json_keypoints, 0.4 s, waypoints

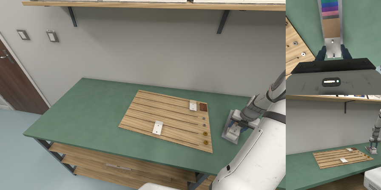R 533 -291 78, 13 -7 -99, -47 -89 0, 49. Base. Camera 7 166 698, 75 15 -65, 19 -98 0
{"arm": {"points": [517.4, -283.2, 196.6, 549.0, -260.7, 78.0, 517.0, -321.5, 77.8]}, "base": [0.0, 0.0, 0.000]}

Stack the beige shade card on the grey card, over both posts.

{"arm": {"points": [517.3, -283.2, 187.0, 546.4, -265.5, 68.4, 519.4, -316.7, 68.3]}}
